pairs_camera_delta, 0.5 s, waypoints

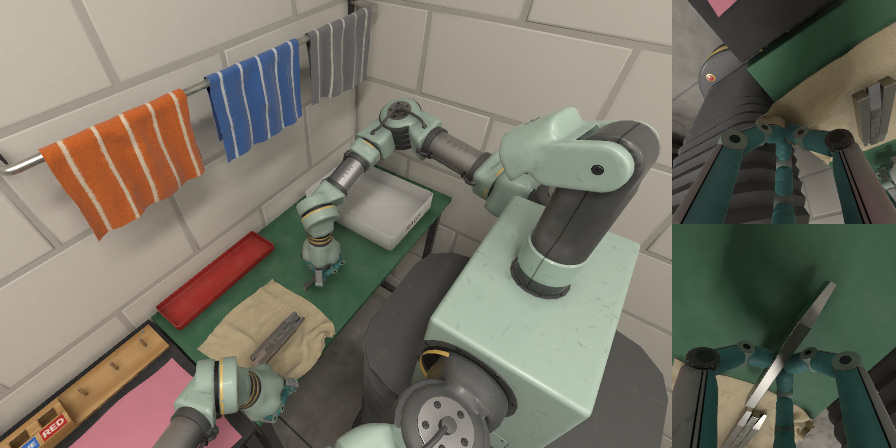R -33 137 954, 3 70 72, 79 43 -45, 8, tips 0 -20 132, 6 5 132, -6 5 132. L -109 352 745, 30 45 84, -77 -41 49, 0, tips 0 9 144, 5 -3 142, -5 -3 141. Base. Camera 1625, -3 -70 -72

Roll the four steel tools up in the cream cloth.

R: position x=-16 y=+11 z=-23 rotation rx=+0.0 ry=+0.4 rz=+0.3 grip=-8 thumb thumb_x=+0 thumb_y=+5 thumb_z=-3 index index_x=-6 index_y=-5 index_z=-5 middle middle_x=+6 middle_y=-4 middle_z=-5 | L: position x=+0 y=+0 z=+0 grip=+27 thumb thumb_x=+0 thumb_y=-23 thumb_z=-17 index index_x=-27 index_y=+15 index_z=-25 middle middle_x=+26 middle_y=+15 middle_z=-25 | base forward=+0 left=+0 turn_left=+0.0
